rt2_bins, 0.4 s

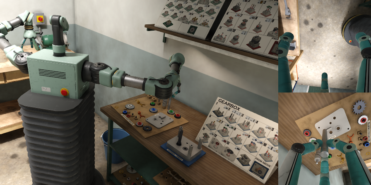R 237 -634 213, 0 0 -100, 15 99 0, 11, tips 0 -14 147, 12 7 146, -11 7 147. L 460 449 321, 0 0 -100, 0 -100 0, 142, tips 0 82 147, 71 -41 147, -71 -41 147. Base. Camera -1061 -569 842, 89 10 -44, 15 -98 9

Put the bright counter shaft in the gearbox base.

0 62 95 139 128 128 128 255 128 128 128 128 128 128 128 128 128 128 128 128 128 128 128 0 128 128 128 128 128 128 128 128 128 128 128 128
